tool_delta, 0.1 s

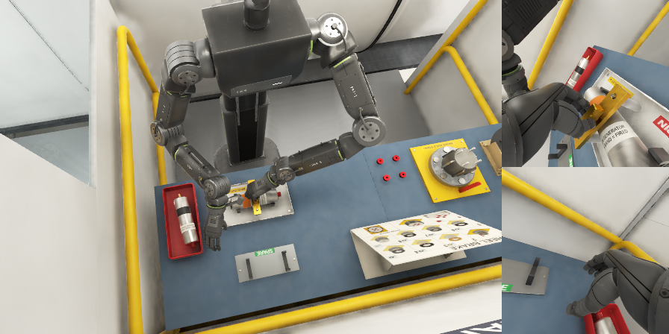R -97 1046 142, 13 95 -28, -27 -24 -93, 65, tips 13 1 105, 17 79 106, 3 79 106, -10 79 102, -23 79 90. L 21 1103 313, -4 97 -26, 98 9 17, 10, tips 13 -28 104, 20 -51 105, 7 -51 105, -8 -36 47, -18 -36 43. Base. Camera 1197, 1 93 37, 100 -1 0

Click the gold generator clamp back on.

R500500500500500500501t500500500i500500500m500500500r500500500l500500500 L500500498500500500494t500501500i500499500m498500500r500500499l500500500 B500500500
